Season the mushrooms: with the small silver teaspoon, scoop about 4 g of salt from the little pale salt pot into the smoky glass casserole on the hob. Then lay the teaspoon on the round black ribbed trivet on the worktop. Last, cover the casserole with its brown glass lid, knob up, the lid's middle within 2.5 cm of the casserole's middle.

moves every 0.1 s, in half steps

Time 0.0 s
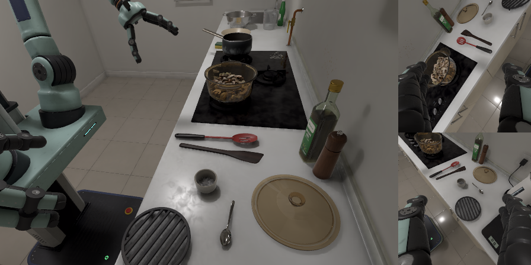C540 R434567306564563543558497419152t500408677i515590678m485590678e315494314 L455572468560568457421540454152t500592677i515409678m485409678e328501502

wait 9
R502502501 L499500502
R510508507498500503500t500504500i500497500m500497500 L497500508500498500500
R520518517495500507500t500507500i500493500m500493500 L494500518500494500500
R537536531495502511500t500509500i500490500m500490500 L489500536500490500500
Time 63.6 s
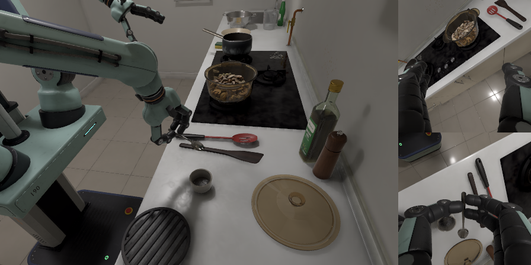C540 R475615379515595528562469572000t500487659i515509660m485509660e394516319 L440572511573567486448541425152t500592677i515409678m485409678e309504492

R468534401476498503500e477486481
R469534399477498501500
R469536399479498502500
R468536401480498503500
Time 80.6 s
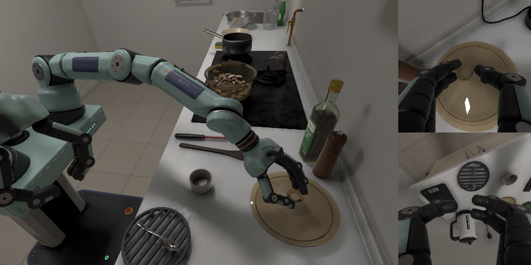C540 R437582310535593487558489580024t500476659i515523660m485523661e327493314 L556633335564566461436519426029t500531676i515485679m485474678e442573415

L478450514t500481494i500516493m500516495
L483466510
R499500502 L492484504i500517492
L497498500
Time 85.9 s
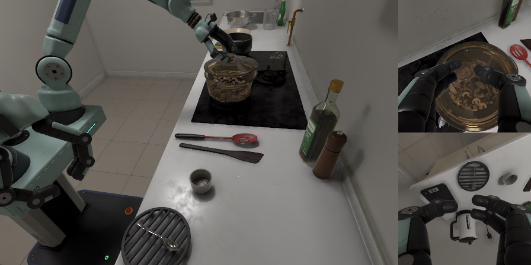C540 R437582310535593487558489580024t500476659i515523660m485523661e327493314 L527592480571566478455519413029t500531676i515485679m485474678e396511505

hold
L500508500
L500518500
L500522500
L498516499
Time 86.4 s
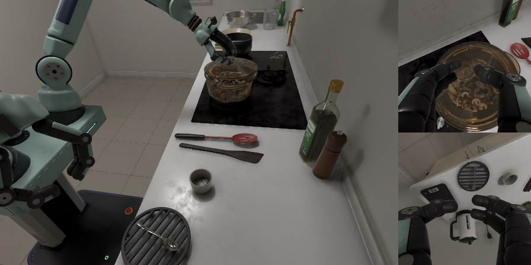C540 R437582310535593487558489580024t500476659i515523660m485523661e327493314 L528594480571566478455519413029t500531676i515485679m485474678e397513505

L498510499
L498506499
L499506502
L499504502
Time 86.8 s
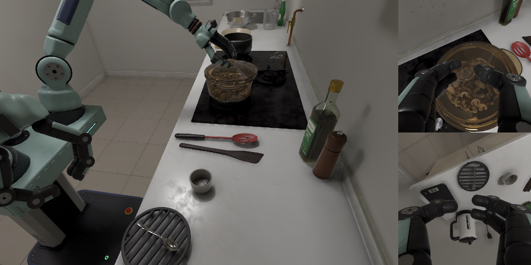C540 R437582310535593487558489580024t500476659i515523660m485523661e327493314 L528598480571566478455519413029t500531676i515485679m485474678e398513506

Lt500482495m500517494
L498498499
hold
hold
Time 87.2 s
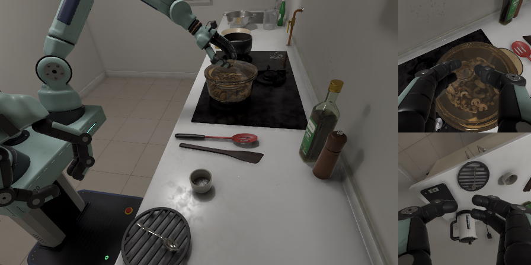C540 R437582310535593487558489580024t500476659i515523660m485523661e327493314 L528598480571566478455519413029t500531676i515485679m485474678e398514506

hold
hold
hold
hold
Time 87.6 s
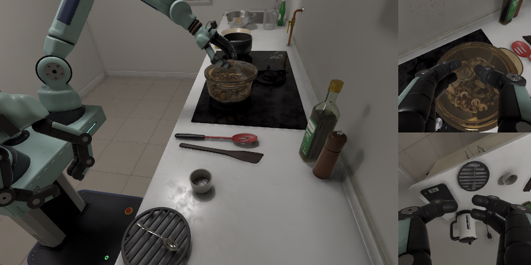C540 R437582310535593487558489580024t500476659i515523660m485523661e327493314 L528598480571566478455519413029t500531676i515485679m485474678e398514506

hold
hold
hold
hold
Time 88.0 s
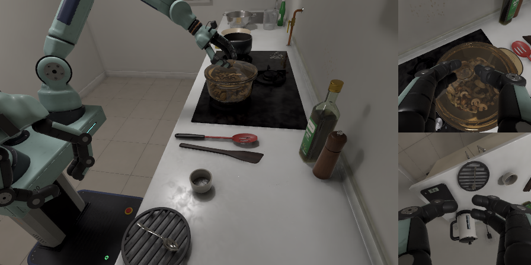C540 R437582310535593487558489580024t500476659i515523660m485523661e327493314 L528598480571566478455519413029t500531676i515485679m485474678e398514506

hold
hold
hold
hold
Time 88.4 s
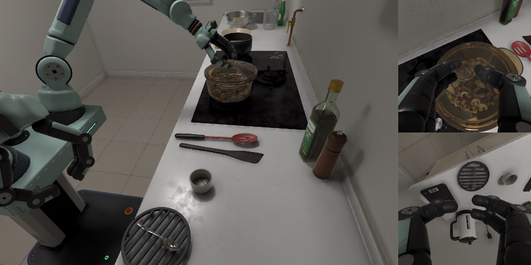C540 R437582310535593487558489580024t500476659i515523660m485523661e327493314 L528598480571566478455519413029t500531676i515485679m485474678e398514506

hold
L498498499
L498500499
hold
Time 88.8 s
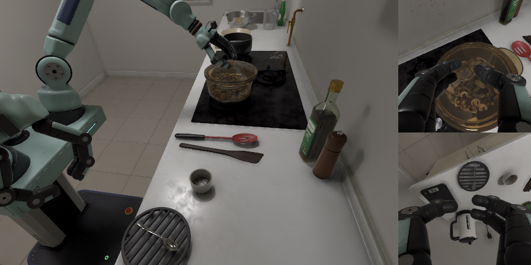C540 R437582310535593487558489580024t500476659i515523660m485523661e327493314 L528598480571566478455519413029t500531676i515485679m485474678e399514506

hold
hold
hold
hold
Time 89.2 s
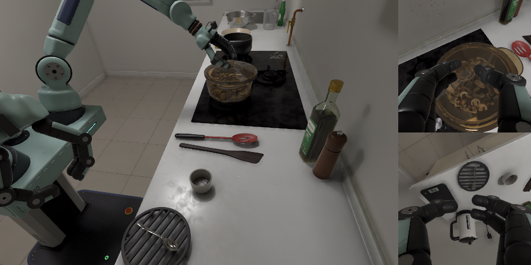C540 R437582310535593487558489580024t500476659i515523660m485523661e327493314 L528598480571566478455519413029t500531676i515485679m485474678e399514506

hold
L500500500t500487497i500512495m500511497
Lt500496499i500503498m500503499
Lt500501500i500499500m500499500
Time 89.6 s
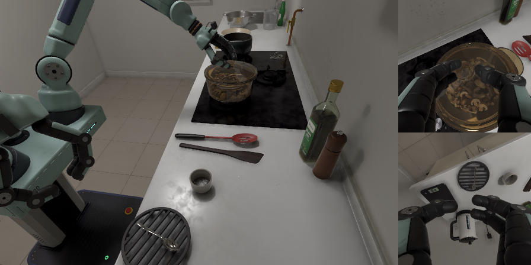C540 R437582310535593487558489580024t500476659i515523660m485523661e327493314 L528599480571566478455519413030t500532676i515485679m485473678e399514506

hold
Lt500501500i500499500
Li500498500m500499500
Lt500503500i500496500m500497500
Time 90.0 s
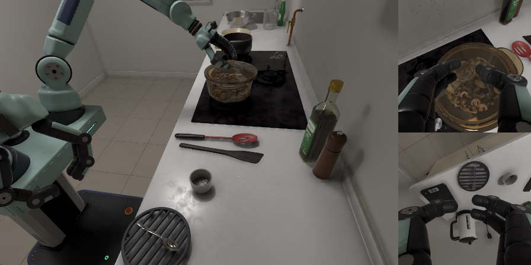C540 R437582310535593487558489580024t500476659i515523660m485523661e327493314 L528598480572566478455519413033t500534677i515483679m485472678e399514506

Lt500507500i500491500m500492500
Lt500511500i500486500m500490500
Lt500511500i500481500m500489500
Li500483499
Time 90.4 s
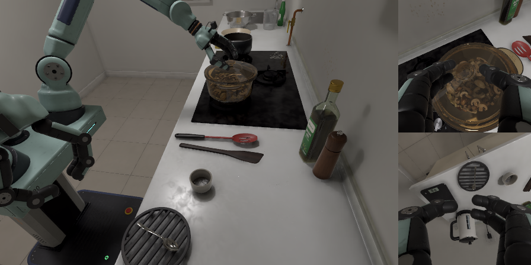C540 R437582310535593487558489580024t500476659i515523660m485523661e327493314 L528598480572566478455519413051t500542677i515472679m485463678e399514506

Lt500502500m500497500
L497496500m500499500
L489486505t500498500i500498500
L477470508t500497500
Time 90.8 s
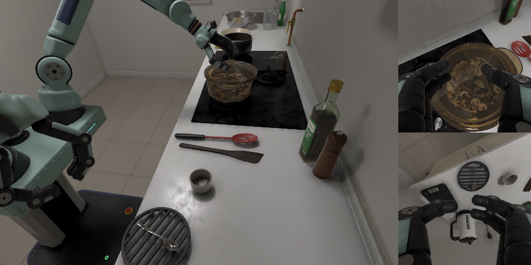C540 R437582310535593487558489580024t500476659i515523660m485523661e327493314 L527597480572566478455519413064t500546677i515459678m485459678e398513506

L458450517502500504500t500497500
L440436526504500508500
L427430537505500511500
L421436542507500515500
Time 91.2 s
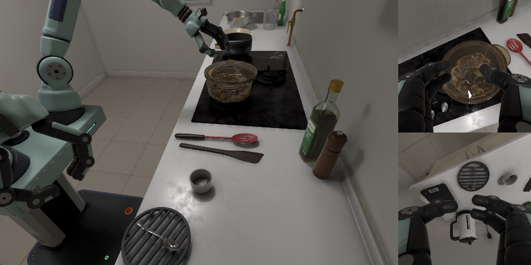C540 R437582310535593487558489580024t500476659i515523660m485523661e327493314 L515586485569570480455519413062t500544677i515458678m485459678e385505503

L423440543507500517500
L429444538506502516500
L446458531504500512500
L465474522504500508500
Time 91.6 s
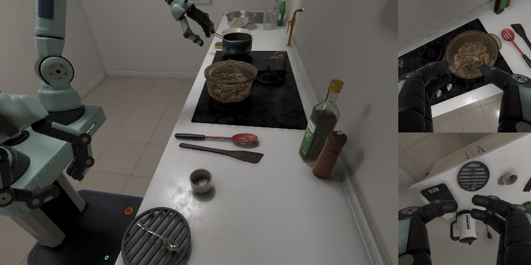C540 R437582309535593487558489580024t500476659i515523660m485523661e327493314 L502576493562576482453518414062t500543677i515458678m485459678e373498497

L483488510
hold
L500500500
hold
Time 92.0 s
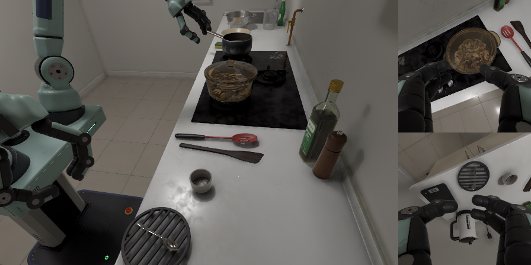C540 R437582310535593487558489580024t500476659i515523660m485523661e327493314 L499573495561578484453519414062t500543677i515458678m485459678e371497496

hold
hold
hold
hold
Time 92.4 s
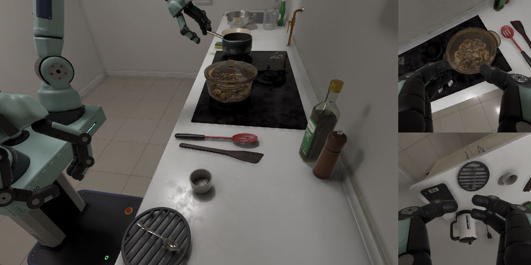C540 R437582310535593487558489580024t500476659i515523660m485523661e327493314 L499573495560578484453519414062t500543677i515458678m485459678e371497496

hold
hold
hold
hold
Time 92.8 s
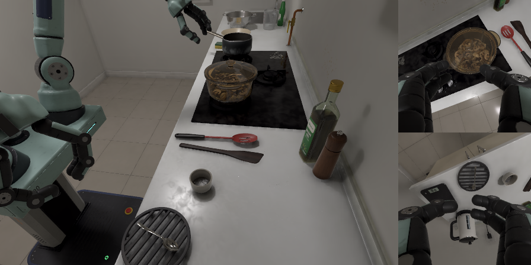C540 R437582310535593487558489580024t500476659i515523660m485523661e327493314 L499573495560578484453519414062t500543677i515458678m485459678e371497496

done
